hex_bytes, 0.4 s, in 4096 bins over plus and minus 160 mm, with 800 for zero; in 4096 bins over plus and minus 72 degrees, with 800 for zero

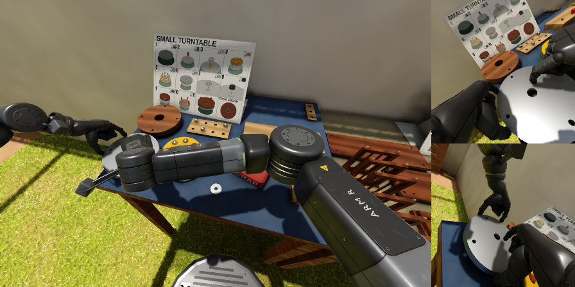R -247 413 293, -16 95 28, -49 -32 81, 50, tips 6 1 123, 15 89 124, 6 44 74, -10 40 66, -21 39 60. L -358 424 354, 19 98 -9, -43 0 -90, 49, tips 5 -8 124, 11 -99 124, 7 -44 65, -10 -42 58, -22 -41 52. Base. Head 6 40. Camera 464, -1 76 65, 100 1 0

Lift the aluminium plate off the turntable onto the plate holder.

7F07CC898800800800A108047FD80C8008008008008008008008008008008008007E87F18A2800800800A50800800800800800800800800800800800800800800800800800800800800
